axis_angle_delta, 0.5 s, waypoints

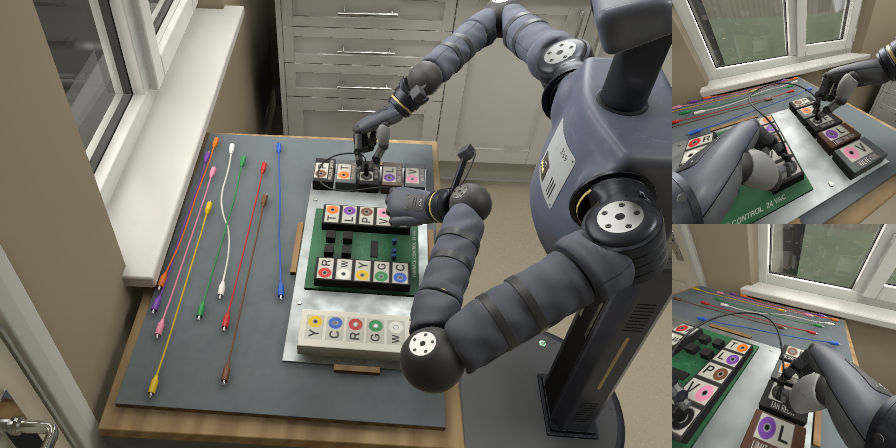R 451 -184 74, 3 49 -87, 100 -1 3, 0, tips 16 41 123, 16 61 127, 7 45 63, -11 43 56, -22 42 51. L 373 -59 69, 2 -54 -84, -99 11 -10, 0, tips 15 -41 123, 15 -60 127, 6 -45 63, -10 -43 56, -22 -41 51. Base. Camera 445 889 977, 5 -70 -71, -100 -8 1

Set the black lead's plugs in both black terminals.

right position: -0.1 0.0 -0.3; rotation: -0.26 0.96 -0.07 0.8; thumb: 0.1 0.5 -0.2; index: 0.1 -0.7 -0.2; middle: 0.0 0.0 0.0; ring: 0.0 0.0 0.0; little: 0.0 0.0 0.0
left position: -0.1 0.0 -0.3; rotation: 0.60 0.80 -0.04 0.9; thumb: 0.0 -0.5 -0.2; index: 0.1 0.7 -0.2; middle: 0.0 0.0 0.1; ring: 0.0 0.0 0.0; little: 0.1 0.1 0.1
base: 0.0 0.0 0.0
